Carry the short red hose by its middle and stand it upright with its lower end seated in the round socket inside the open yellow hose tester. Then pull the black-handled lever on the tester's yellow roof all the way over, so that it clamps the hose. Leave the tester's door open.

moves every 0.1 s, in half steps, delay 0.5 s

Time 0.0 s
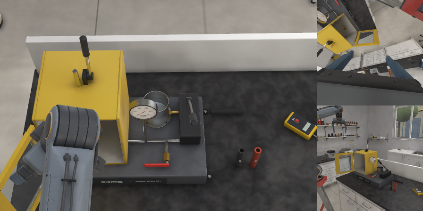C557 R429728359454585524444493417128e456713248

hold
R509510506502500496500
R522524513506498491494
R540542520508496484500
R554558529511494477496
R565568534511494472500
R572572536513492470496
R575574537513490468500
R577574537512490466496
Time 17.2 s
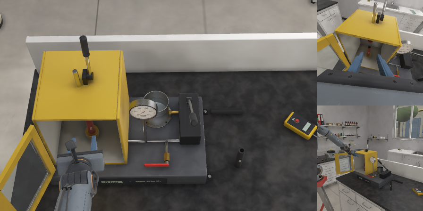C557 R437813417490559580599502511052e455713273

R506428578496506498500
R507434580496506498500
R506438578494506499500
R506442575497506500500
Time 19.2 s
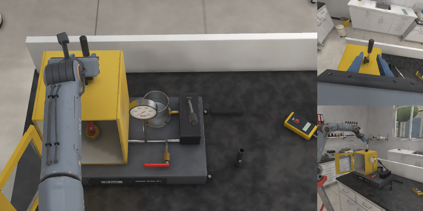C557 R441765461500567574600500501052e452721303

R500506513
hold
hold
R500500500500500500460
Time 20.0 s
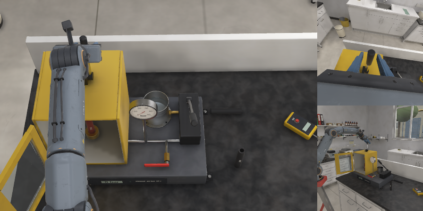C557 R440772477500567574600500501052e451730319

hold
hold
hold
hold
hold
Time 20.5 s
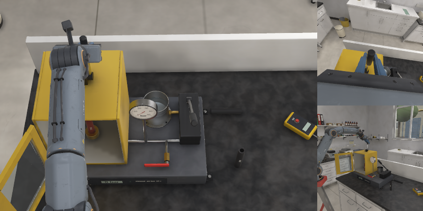C557 R440772477500567574600500501022e451730319

R502498479500498500500
R501498457502496499500
R500504430505492496500
R499512421508488494500
R498522420514484492500
R499528428522486489500
R498532437526490491500
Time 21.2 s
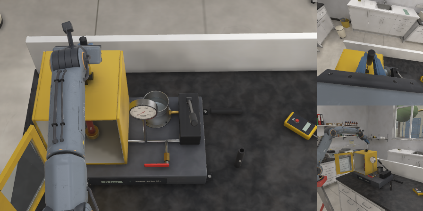C557 R440772475498566575600501502022e451729318

R496534448528494494500
R498536457529496496500
R497536462530502500500
R496536468528506507500
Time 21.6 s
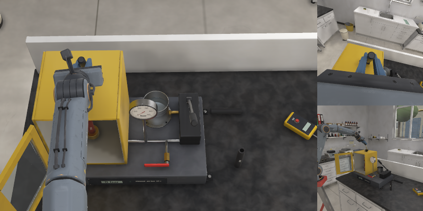C557 R440775459493553584599494512022e454718295

R497538472527506510500
R498538477526506511500
R498534481522506513500
R499534486520504513500
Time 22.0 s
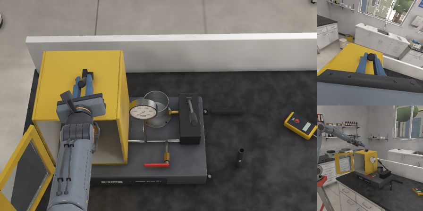C557 R440780450493532594599488512022e454715287

R499532488517504510500
R498528491513502508500
R498522494509500506500
R498520494
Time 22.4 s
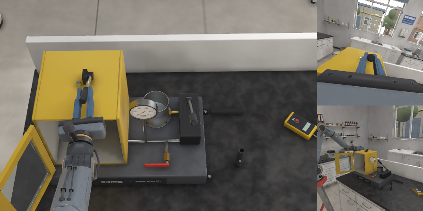C557 R441787445497509600600492504022e453716290

hold
hold
R496520495497500500530
hold
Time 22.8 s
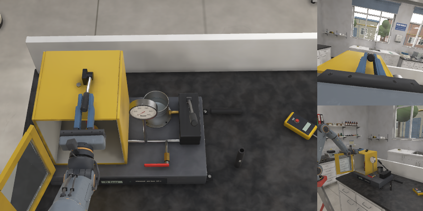C557 R441791443500494600600499500022e451719299

hold
hold
hold
R500506497498500501500
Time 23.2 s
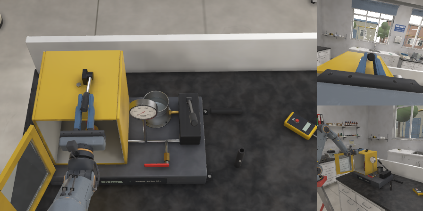C557 R441791443500492600600499500022e451720301

hold
R501500502
R500502490
R500508473497498500500
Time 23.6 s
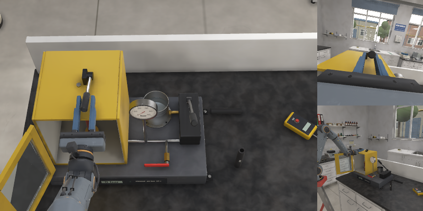C557 R440794443500493600600499500043e451720301

R499486461
R501444462503500500500
R500412463508500501500
R501398467508498501500
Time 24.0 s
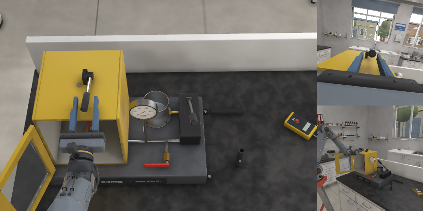C557 R440794443500494600600500500052e451720301

R499396466506498501500
R500398460504498499500
R500426453496496501500
R499472446480494500500
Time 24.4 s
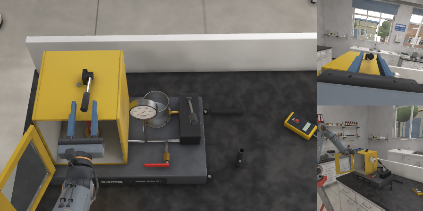C557 R441787435499493600600500501052e452717293

R498514444470494497500
R500542453468496497500
R499550468472498499500
R499540476480498500500
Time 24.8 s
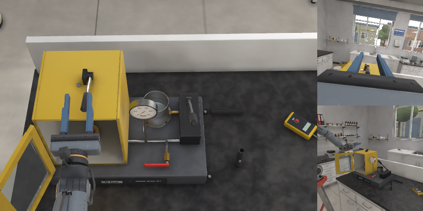C557 R440764425497491600600500503052e456712267

R499524486489498498500
hold
hold
hold
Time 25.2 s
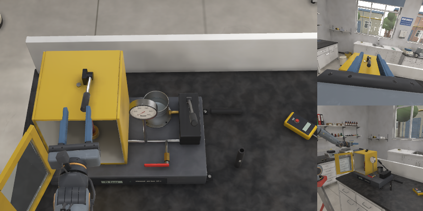C557 R440769415494510599600500506052e458712253

hold
hold
hold
hold
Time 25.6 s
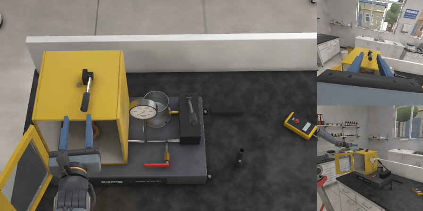C557 R440773413493517598600500507052e458713250

hold
hold
hold
hold
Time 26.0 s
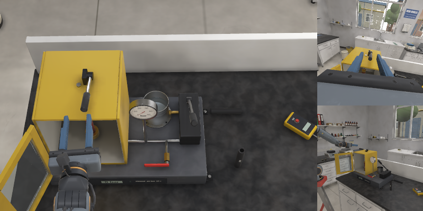C557 R440773413493517598600500507052e458713250

hold
hold
hold
hold
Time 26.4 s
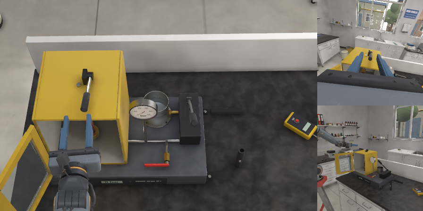C557 R440773413493517598600500507052e458713250

done
